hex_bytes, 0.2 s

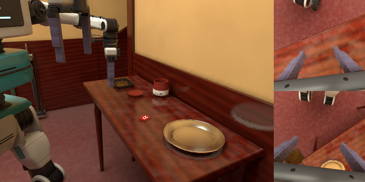R -189 116 626, 0 100 0, 33 0 94, 128. L -128 308 941, -3 100 -1, -21 0 98, 86. Camera 448, 0 36 93, 100 0 0

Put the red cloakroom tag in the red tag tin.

7FF7FF80080080080100074574F8A581B86B74B63A
